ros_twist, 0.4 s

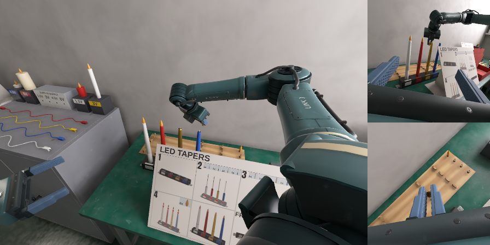R 470 -470 240, 0 -62 -78, -100 -3 3, 10. L 512 41 260, -5 -100 7, -100 5 -5, 110. Base. Head -39 34. Camera 98 -56 612, 64 -52 -56, -63 -78 0

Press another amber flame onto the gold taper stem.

right_twist: {linear: {x: 0.016, y: 0.203, z: 0.110}, angular: {x: -0.21, y: -0.09, z: 0.55}}
right_gripper: {position: 0.000}
left_twist: {linear: {x: 0.000, y: 0.000, z: 0.000}, angular: {x: 0.00, y: 0.00, z: 0.00}}
left_gripper: {position: 0.110}
cmd_vel: {linear: {x: 0.000, y: 0.000}, angular: {z: 0.000}}
head: {pan: 0.00, tilt: 0.00}
